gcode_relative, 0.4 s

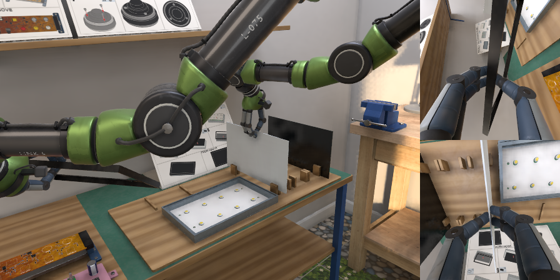R 620 66 207, 0 0 -100, -24 97 0, 0, tips 0 -6 144, 12 7 146, -12 7 146. L 412 681 300, 77 -58 -25, -20 15 -97, 0, tips 0 8 144, 12 -6 146, -12 -6 146. Base. Camera -316 576 556, 89 -32 -33, -36 -93 -6

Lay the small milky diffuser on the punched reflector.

T1 G91 G1 X0.8 Y9.1 Z30.7 A5.9 B-0.1 C-4.6 S0.0
